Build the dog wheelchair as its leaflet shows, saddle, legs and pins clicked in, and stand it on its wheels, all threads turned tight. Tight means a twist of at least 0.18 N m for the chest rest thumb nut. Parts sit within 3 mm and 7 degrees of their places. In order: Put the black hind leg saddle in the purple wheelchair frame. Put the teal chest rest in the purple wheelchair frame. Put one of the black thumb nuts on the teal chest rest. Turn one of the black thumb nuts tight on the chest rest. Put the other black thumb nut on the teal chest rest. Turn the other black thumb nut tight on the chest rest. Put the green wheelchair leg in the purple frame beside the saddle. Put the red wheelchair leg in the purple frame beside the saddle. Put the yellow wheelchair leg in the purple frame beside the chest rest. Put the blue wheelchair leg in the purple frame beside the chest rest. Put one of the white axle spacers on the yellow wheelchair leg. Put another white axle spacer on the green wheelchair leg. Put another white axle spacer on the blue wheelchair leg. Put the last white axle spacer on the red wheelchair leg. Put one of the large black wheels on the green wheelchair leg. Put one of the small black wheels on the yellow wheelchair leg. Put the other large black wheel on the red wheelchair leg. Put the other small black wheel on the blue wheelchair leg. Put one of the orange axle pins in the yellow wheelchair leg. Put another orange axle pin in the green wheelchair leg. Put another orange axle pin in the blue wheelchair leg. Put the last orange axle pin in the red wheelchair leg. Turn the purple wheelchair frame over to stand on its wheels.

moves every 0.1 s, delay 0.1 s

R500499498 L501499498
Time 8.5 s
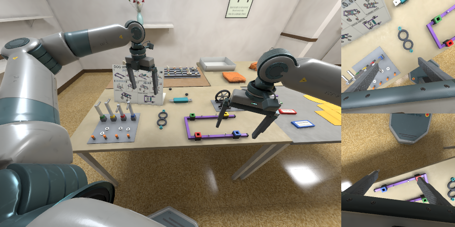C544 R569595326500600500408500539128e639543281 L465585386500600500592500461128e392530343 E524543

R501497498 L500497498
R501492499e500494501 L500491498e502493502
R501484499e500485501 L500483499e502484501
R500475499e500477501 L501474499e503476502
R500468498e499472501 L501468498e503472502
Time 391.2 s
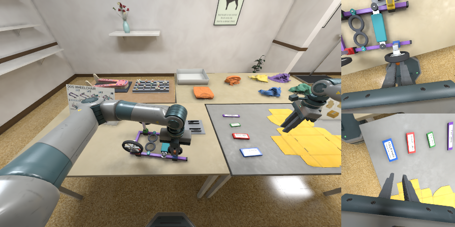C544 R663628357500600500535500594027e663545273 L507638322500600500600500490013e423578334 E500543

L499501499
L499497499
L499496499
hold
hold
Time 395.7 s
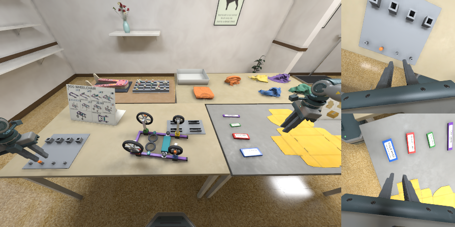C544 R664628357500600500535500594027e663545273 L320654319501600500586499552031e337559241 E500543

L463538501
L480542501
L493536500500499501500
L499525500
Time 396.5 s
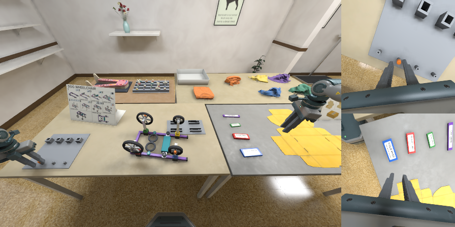C544 R664628357500600500535500594027e663545273 L304673319500600500583500556031e339567252 E500543

hold
hold
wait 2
L502499500
hold
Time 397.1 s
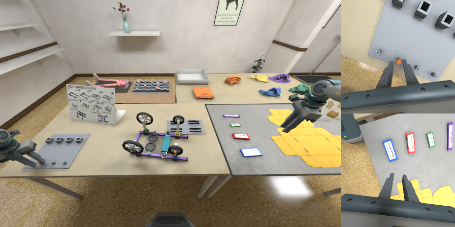C544 R664628357500600500535500594027e663545273 L304673319500600500583500556031e339567251 E500543

L502499500
hold
L501499499
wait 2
L500499499500500500470
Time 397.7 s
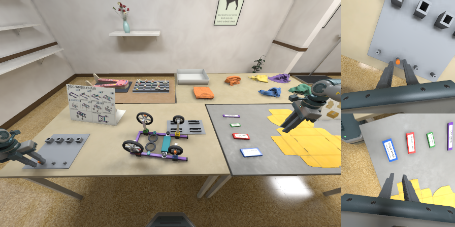C544 R664628357500600500535500594027e663545273 L305673319500600500583500556031e339567251 E500543

hold
hold
hold
L501495499
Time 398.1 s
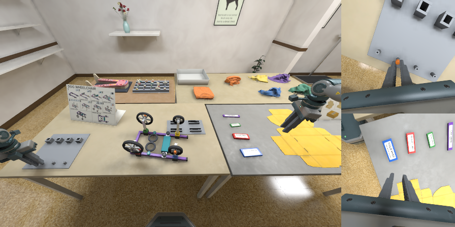C544 R664628357500600500535500594027e663545273 L305673319500600500583500556013e339567251 E500543

L501488499
L502477499
L507466499
L517461499500502500500
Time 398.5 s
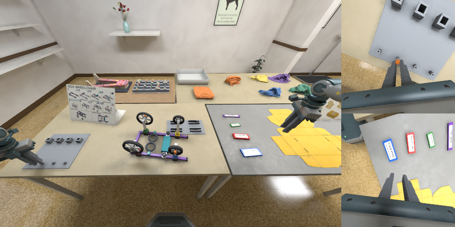C544 R664628357500600500535500594027e663545273 L305668319500600500583500556013e339566250 E500543

L532463499500505500500
L548470500500507500500
L563475501500509499500
L572479500499510499500
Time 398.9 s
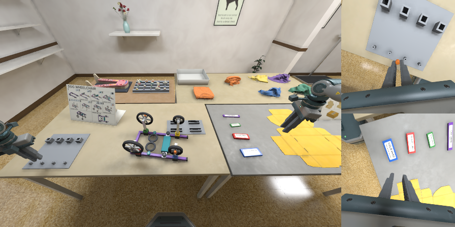C544 R664628357500600500535500594027e663545273 L319656320499600500586501551013e337559242 E500543

L577481500499511499500
L578482500499511499500
L578482500500511499500
L578482501500511499500
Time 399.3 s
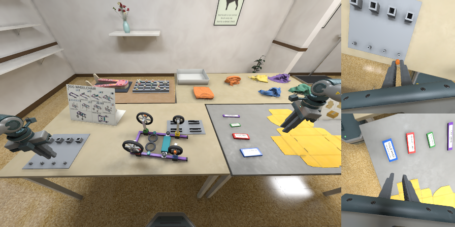C544 R664628357500600500535500594027e663545273 L342650321499600500591501541013e337558240 E500543

L578482500500511499500
L578482501499511499500
L578482500499511499500e504506530
L578482501499511499500
